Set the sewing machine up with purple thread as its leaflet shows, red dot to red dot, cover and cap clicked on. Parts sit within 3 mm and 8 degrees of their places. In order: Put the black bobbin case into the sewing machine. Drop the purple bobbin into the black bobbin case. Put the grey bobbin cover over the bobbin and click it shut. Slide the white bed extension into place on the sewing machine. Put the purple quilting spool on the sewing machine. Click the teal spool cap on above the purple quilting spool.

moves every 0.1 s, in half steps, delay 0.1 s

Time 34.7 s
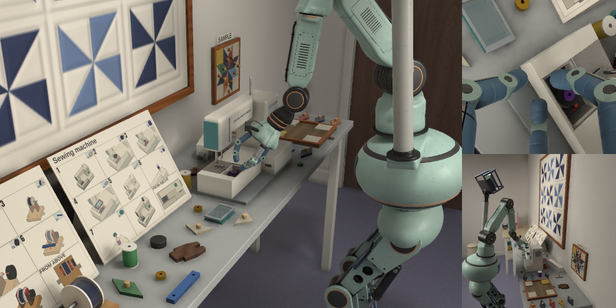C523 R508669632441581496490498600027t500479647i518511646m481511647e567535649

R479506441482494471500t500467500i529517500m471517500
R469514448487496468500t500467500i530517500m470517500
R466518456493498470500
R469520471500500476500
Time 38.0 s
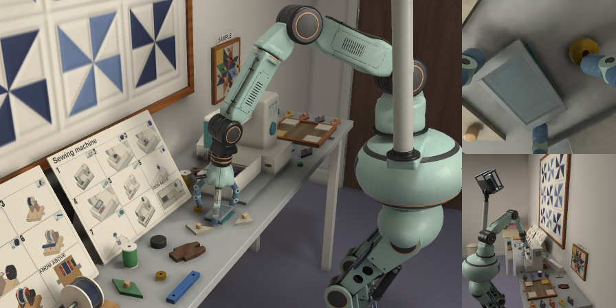C523 R488695612488599505497494600096t500438647i543525647m452530647e544566634

Rt500514500i492495499m512488499
R500496500m512486499
R500490500t500512500i496498500m511486499
R500482500t500509500i501501500m508487499
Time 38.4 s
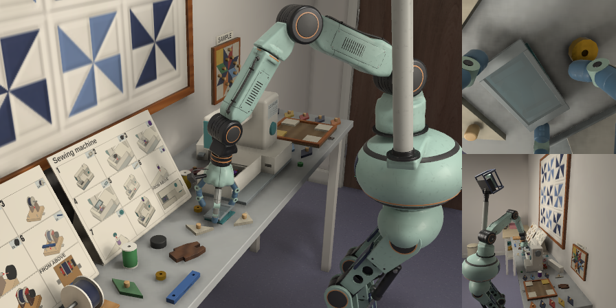C523 R487695612488599505497494600088t500440647i534519646m453531647e545566635

R500478500t500507500i504503501m505488500
R501476502t500506500i506504501m504490500
R500478500t500505500i506504501m503492500
R500482500i505503500m504493500
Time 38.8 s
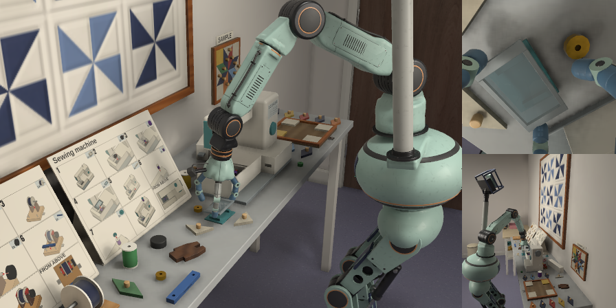C523 R487690612488599505497494600092t500440646i538522646m451530647e546563635

R500492500t500508501i500500499m507490500
R500496500t500511500i494496499m512488499
Rt500512500i493496499m513487499
Rt500512500i494497500
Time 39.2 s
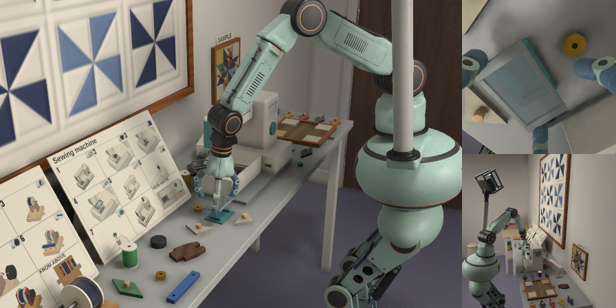C523 R487688612488599505497494600091t500440647i537521646m451530646e547562636

Rt500510500i499499500m510487499
R502498499500494500500t500507500i504502501m506489500
R504492498501486502500t500506500i506504501m504491500
R506480499503472501500t500505500i507504500m504492500
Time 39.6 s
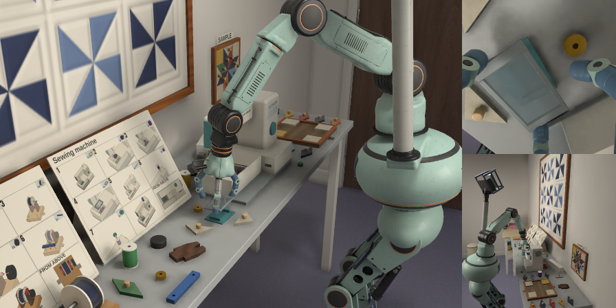C523 R488688612488599505494494600090t500440646i536521646m451531646e547561636

R510468498504456500500t500504500i505503500m504494500
R514460498505438502500t500507500i501500500m507491500
R517456499506424504500t500511501i495497500m511489500
R521458501509418505500t500513500i492495499m513487499
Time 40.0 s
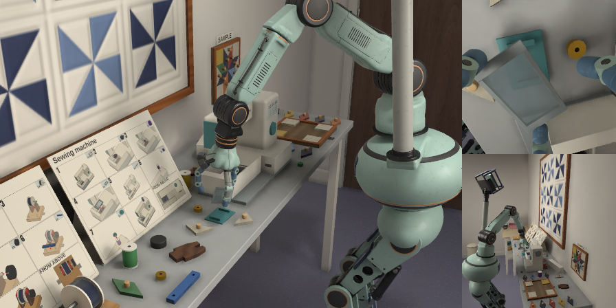C523 R490680611484599503457490590094t500440646i541523646m451530646e551555637

R518464505510418507500i493496499
R515470508510418507500t500510500i497498499m511487499
R515476513511418508500t500508500i503502500m508488500
R514482516511418508500t500506500i505503501m505490500
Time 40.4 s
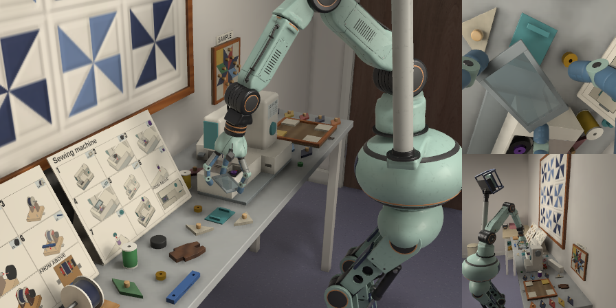C523 R494673613478598499413481546088t500441646i534519645m452531646e557547640

R515486517512420507500t500505500i506504501m504491500
R516488521517420508500t500504500i505503500m504493500
R517490523519418507500i503502500m504493500
R517494527522418505500t500508501i499499500m508490500
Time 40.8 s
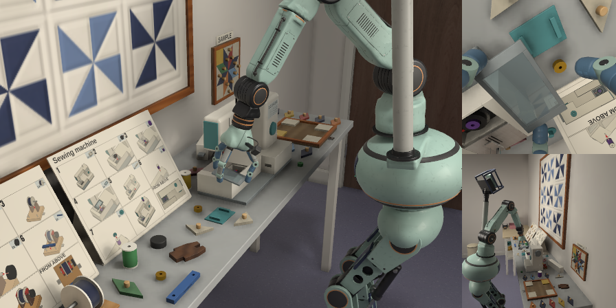C523 R497670616474596494405473486094t500439646i540523646m451530646e561541644

R518494534525420502500t500512501i494496500m512488500
R521498541526422499500t500513500i493496499m513487499
R525502548527422496500
R525508559527420492500t500510500i499500500m510487500
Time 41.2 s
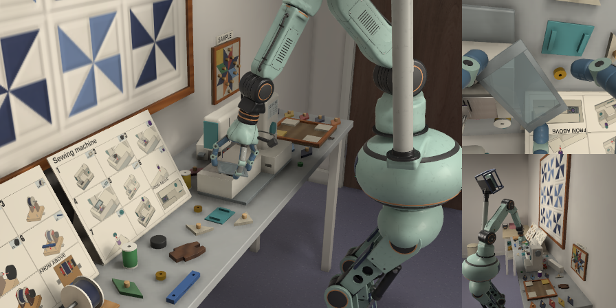C523 R502669625476597497432480430089t500440647i535520646m452531646e564538648

R530514568528420489500t500507500i503502501m506488500
R528516569525428488500t500506500i505503501m505490500
R528518564523436487500t500505500i506503500m504492500
R522516552516450488500t500504500i505503500m504493500
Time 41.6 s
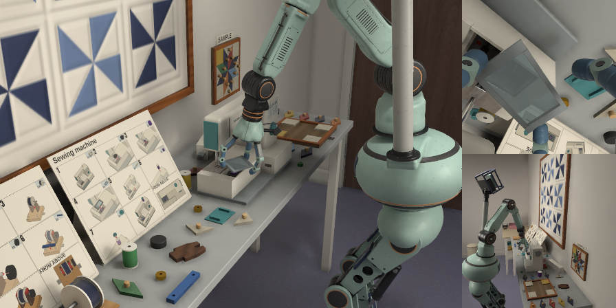C523 R508672639483598504481500402092t500440646i538522646m451530646e564537652

R517510536511466490500t500506500i502501500m505492500
R508504518506482495500t500509501i496498500m510489500
R503502507t500512500i493496499m513488499
Rt500513500i493496499m514487499
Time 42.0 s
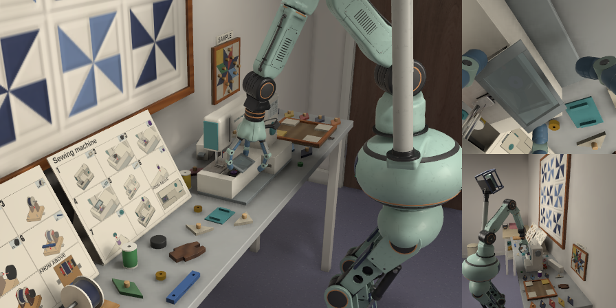C523 R511674646487599507504508400093t500440646i539523646m451530646e563538655

Rt500511500m512487499
Rt500509500i502501500m508488500
R496500500501500502500t500506500i506503501m504490500
R492502502t500505500i507504501m504492500
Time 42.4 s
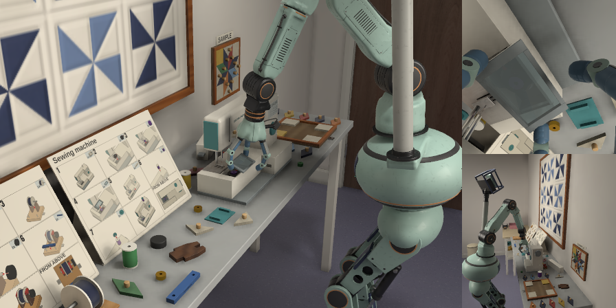C523 R511674646487599508503508400089t500440646i535520645m452531646e563538655

R485504505502500504500t500504501i506503501m504493501
R477506508503502505500i503502500
R476510509503502505500t500509501i497499500m508490500
R479510508503502505500t500512500i492496499m513487499
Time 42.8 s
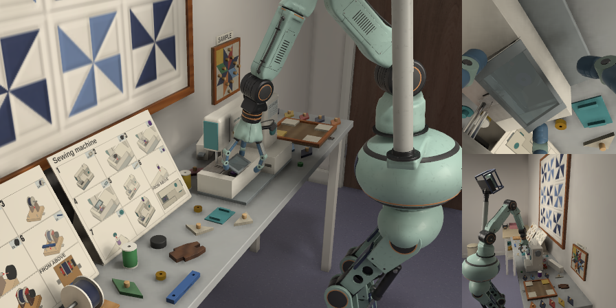C523 R507675647484598509502510400095t500439647i541524646m450531647e561539655

R488510503t500513500i492495499
R496506502
R498504501t500510500i500499500m510487499
Rt500507500i504502501m506488500
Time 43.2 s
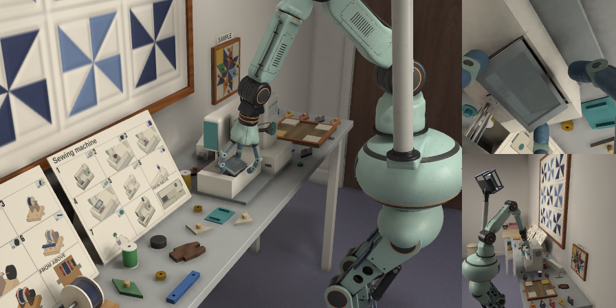C523 R505677648483598510502510401088t500441647i533519646m452531646e559541655

R500500500t500506500i506504501m505490500
Rt500505500i506504501m504492500
Rt500505500i505503500m504493500
Rt500507500i501500500m506491500
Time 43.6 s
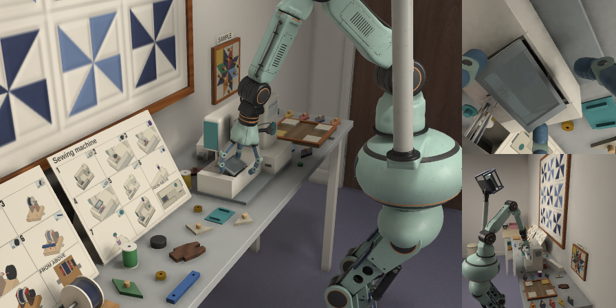C523 R505677648483598510502510401093t500439646i539523647m451530646e559542655

Rt500511500i495497499m510488499
R499502498498498501500t500512500i493496499m513487499
Rt500512500i494497499
R502504499t500510500i499499500m510488500
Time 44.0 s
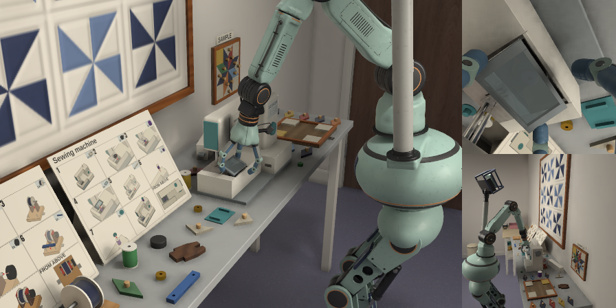C523 R505678648482598509502510401090t500440646i536520646m452530646e559542655

R502506499t500508500i503502500m506489500
Rt500506501i505503501m505491501
R500504500t500505501i506503501m504492501
Rt500503500i501501500m503496500
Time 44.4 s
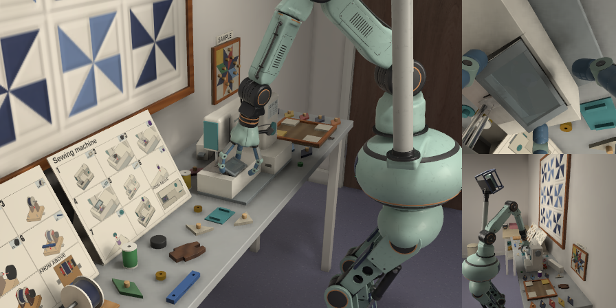C523 R505678648482598509502510400092t500440646i538522646m450531647e559542655

Rt500501500i497498500m501500500
Rt500498499i498499499m499501499
Rt500496500i501501500m497502500
Rt500493500i511507500m493503500
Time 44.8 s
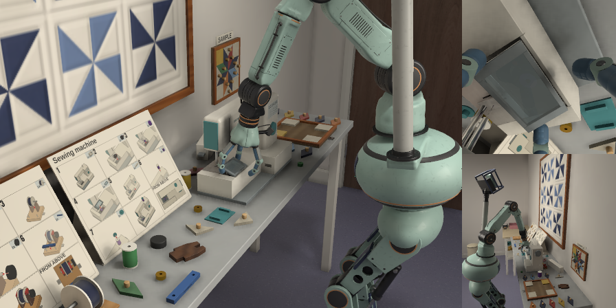C523 R505679648482598509502510400094t500438646i537521646m449532646e558542655

Rt500495500i516509500m494502500
Rt500502500m499499500
Ri507504500m502497500
Rt500504500i503502500
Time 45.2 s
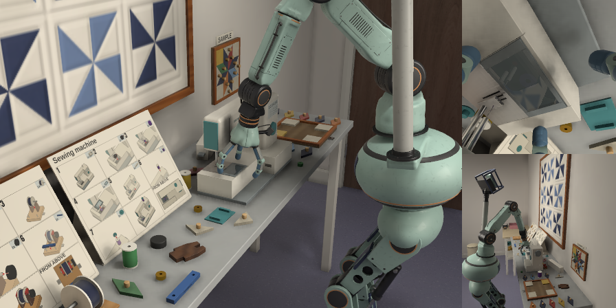C523 R505679648482598509502510400111t500435646i552530646m445533646e558542655

hold
R500498500
R500494500
R500492500t500502500i497498500m503498500
R498494501t500506501i492495501m508495501
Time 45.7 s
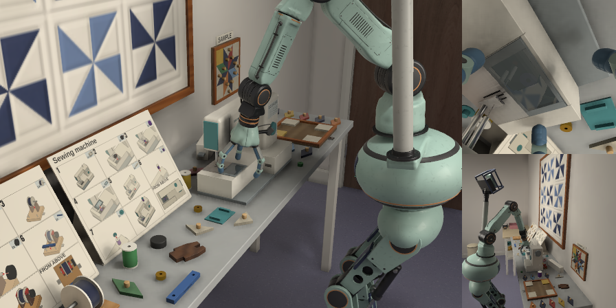C523 R505678648482598509502510400109t500437646i553531646m446531646e559542655

R498496501t500501500i498499500m502499500
Rt500505500i494497500m506497500
Rt500499500i499500500m501499500
Rt500503500i493496500m506496500
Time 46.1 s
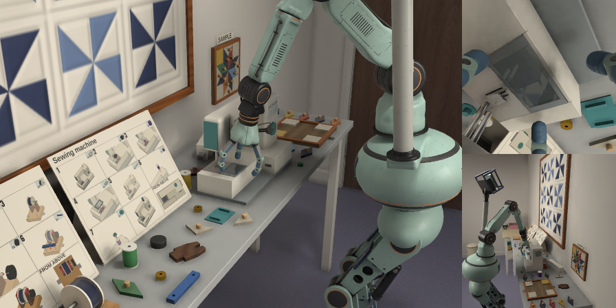C523 R505677648482598509502510400099t500441646i549528647m451528647e559541655

Rt500508500i496497500
Rt500511500i496497500
Rt500504500i499500500m501500500
Rt500501500i493496499m507496499
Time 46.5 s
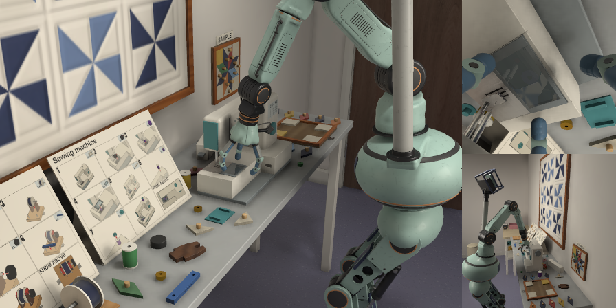C523 R505677648482598509502510400085t500449647i543525647m456525647e559541655

Rt500502500i498499500m503499500
Rt500504500i496498500m504498500
Rt500503500i501501500m499500500
Rt500501500m499500500
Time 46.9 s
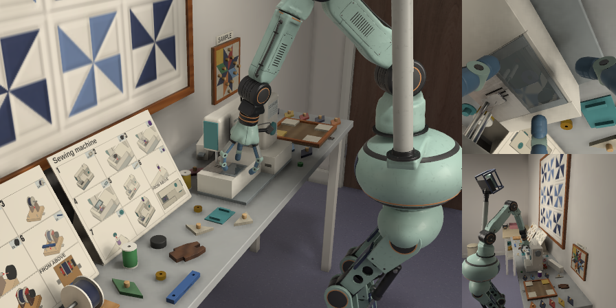C523 R505677648482598509502510400077t500452647i540523646m460523647e559541655

hold
Ri501500500
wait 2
R500502500
R500506500
R500508500
R500508500
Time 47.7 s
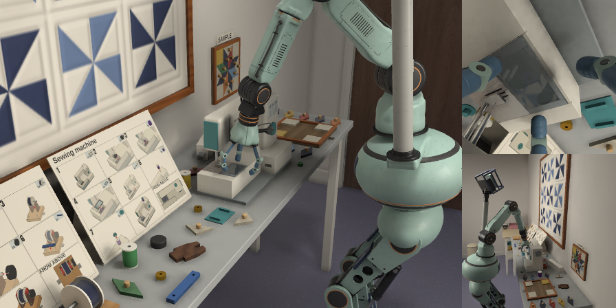C523 R505678648482598509502510400078t500453647i541523646m460523647e559542655

R500508500
R499506498
R501504497
R504504498
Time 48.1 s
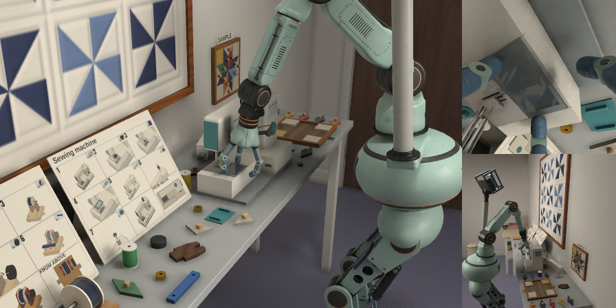C523 R505679648482598509502510400078t500453647i541523646m460523647e558543655

R506504499
R505504497
R504504498
R504506498m501501500
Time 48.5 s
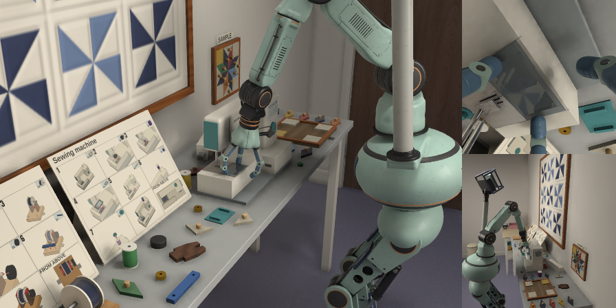C523 R506680648482598509502510400078t500453647i541523646m458523646e558543655

R502510499
R502512499m502502500
R502514499m503502501
R502518499m503503501
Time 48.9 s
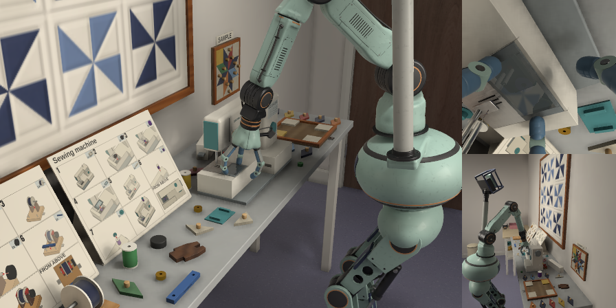C523 R506680647481598509502510400079t500453646i541523646m458522646e558543654

R502522499
R502524499m504504501
R500500500499500498500
Rt500502501m505505502
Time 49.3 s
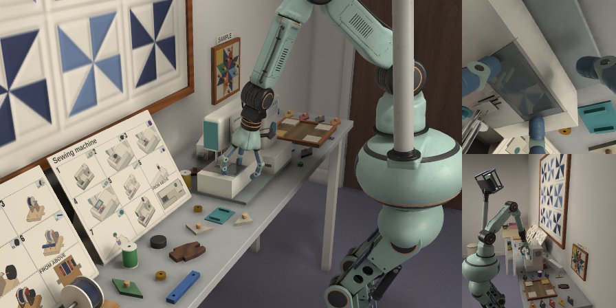C523 R506681647480598510502510401079t500452646i541523646m458522646e557543654

hold
Rt500501500m500499500
Rt500499500
hold
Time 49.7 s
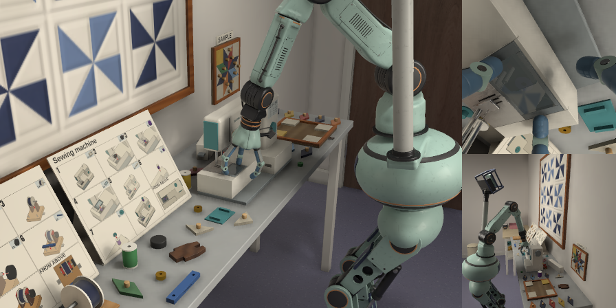C523 R506680647480598509502509400078t500454647i541523646m460525647e558543654

R504498498500498496500
R506486499
R509476496m500499500
R516474492
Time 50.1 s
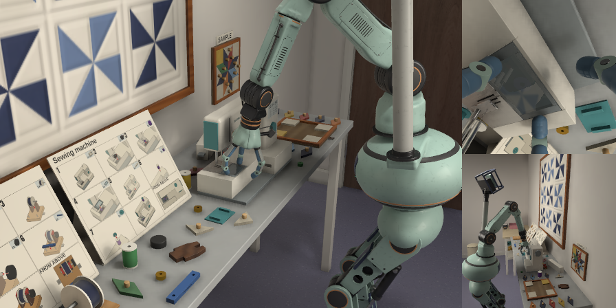C523 R506679647482598509503509400078t500453647i541523646m460524647e559542655

R520476491
R522480490
R516488492
R509496496
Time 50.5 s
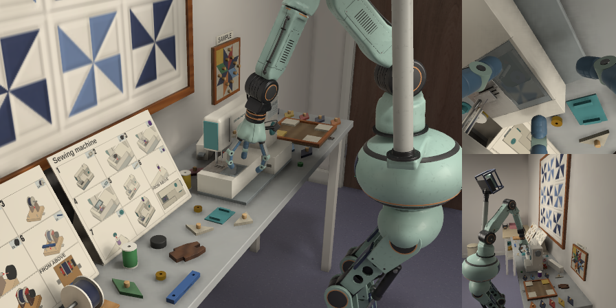C523 R510674645482598509503509401078t500453647i541523646m459523647e563538654

hold
hold
R502490504501504502500
R503476507499506503500
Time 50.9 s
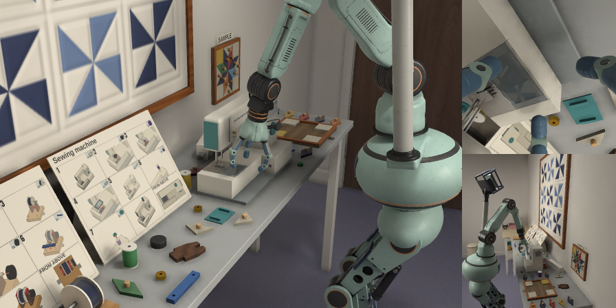C523 R511673645482598509503509401078t500453647i541523646m459523647e564537654

R509454515498512505500
R515434524496518506500
R521418530497522508500
R524408533496528511500
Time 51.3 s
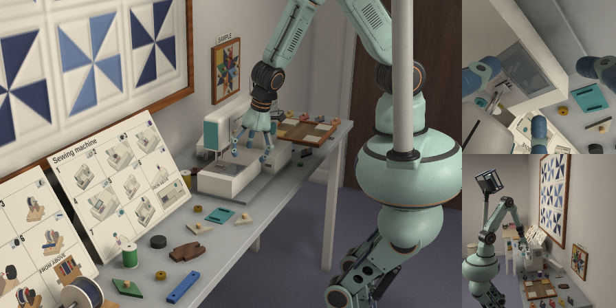C523 R513664648479597509494508400078t500453647i541523646m459523647e573530657

R521410535494532511500
R513412533493532512500t500497500i503502500m497502500
R504418536492532511500
R493424536492534511500
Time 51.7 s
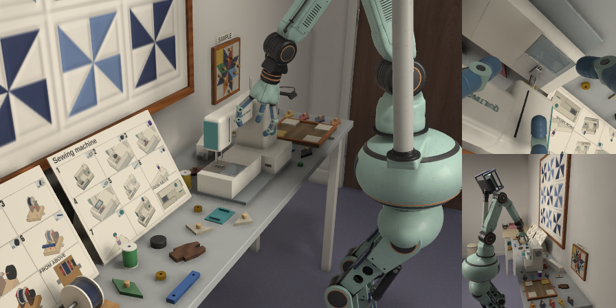C523 R517644655473596510471502404079t500452647i541524646m459524647e593520662

R482432537492534511500
R471438538491532509500
R463446544490534507500
R458456551492536506500
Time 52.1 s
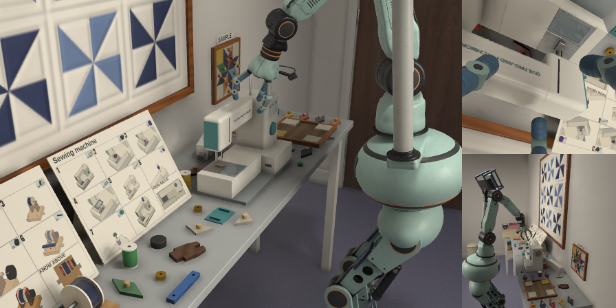C523 R514628664468594511448492415084t500450647i543525646m457525647e603517664

R455468554492534506500
R451476560491534504500
R451488569492534502500
R449500575491536500500
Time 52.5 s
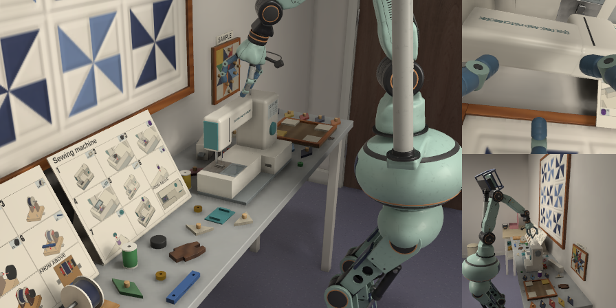C523 R504620676467594512428484432084t500450647i543525646m457525647e600518666

R448512582491536500500
R449522585491534500500
R452532586490532498500
R455542587492530497500
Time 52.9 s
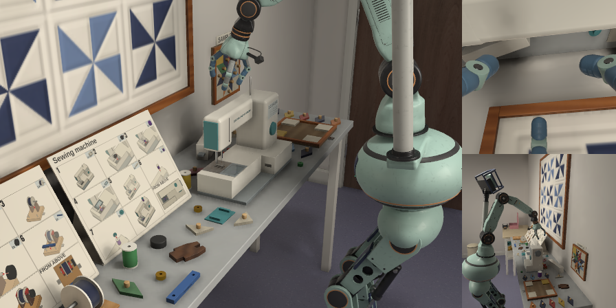C523 R493622693472595513413480455084t500450647i543525646m457525647e587523671

R458550586492528497500
R464554583492526497500
R467560581494526496500
R471566580494524496500
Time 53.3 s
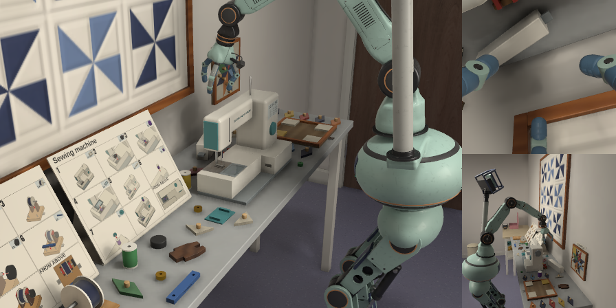C523 R484633712478597511405481476084t500450647i543525646m457525647e572534680

R477570577492522497500
R480574576492522497500
R484578574492522497500
R489580571493520499500
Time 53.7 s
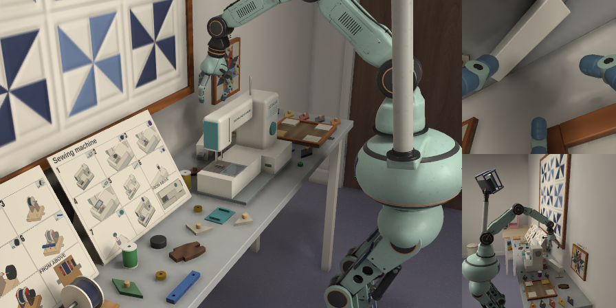C523 R479648729483598508401484495084t500450647i543525646m457525647e560548691

R496582566493518499500
R499584564494518496500
R502576556495516498500
R506566546496514500500
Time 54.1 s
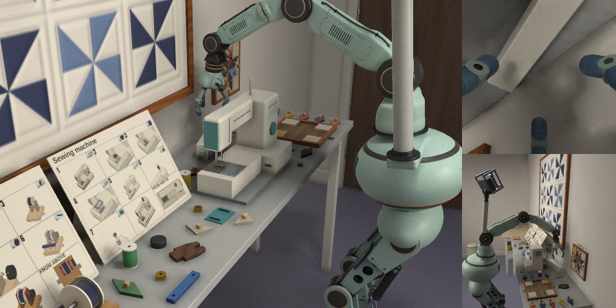C523 R477666744487599505401487510084t500450647i543525646m457525647e553565702

R505546531497510499500
R504528518497506499500
R502512508
hold
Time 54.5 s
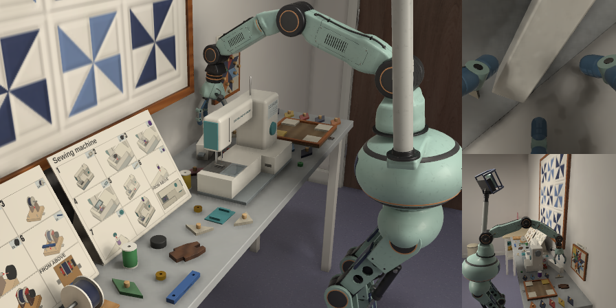C523 R478677752489599502402488519084t500450647i543525646m457525647e551576708

R500500500
hold
R500502500
R498508501
R497516504
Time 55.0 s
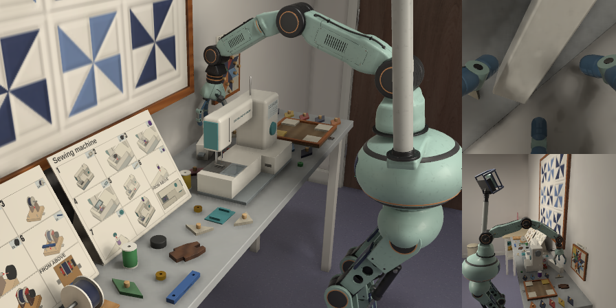C523 R478677752488599502402488519084t500450647i543525646m457525647e551576708

R498530505
R498540505501498502500
R497542504
R499536503
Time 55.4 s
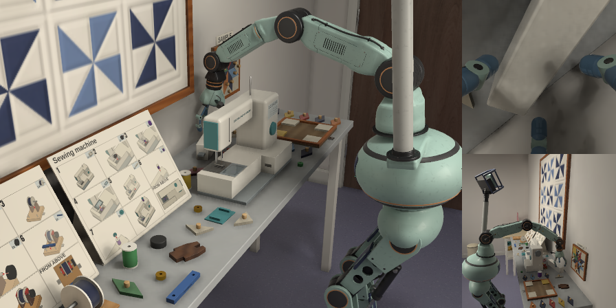C523 R478684753488599502402488518084t500450647i543525646m457525647e550581709

R500524500
R500512500
hold
R500502500
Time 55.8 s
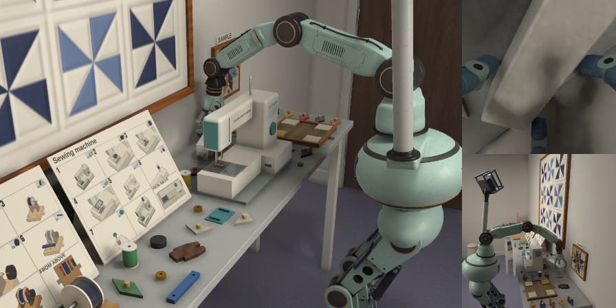C523 R478689753488599502402487518084t500450647i543525646m457525647e549584710

Rt500506500i495497500m505497500
Rt500512500i490494500m510494500
Rt500512500i490494500m510494500
Rt500499500i490494500m510494500
Rt500499499i493496500
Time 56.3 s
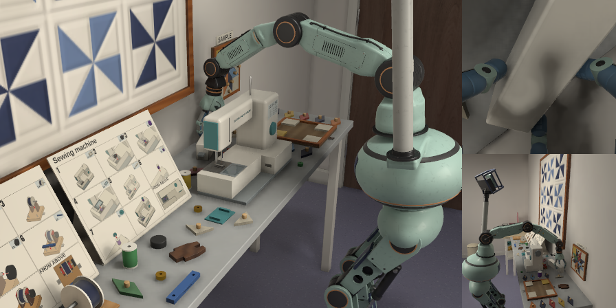C523 R478689753488599502402487518066t500459647i536521646m464521647e549585710

Rt500510498i494496499m506495498
Rt500518496i487492495m513492495
Rt500522494i482489492m519489492
Ri484488493m517487493
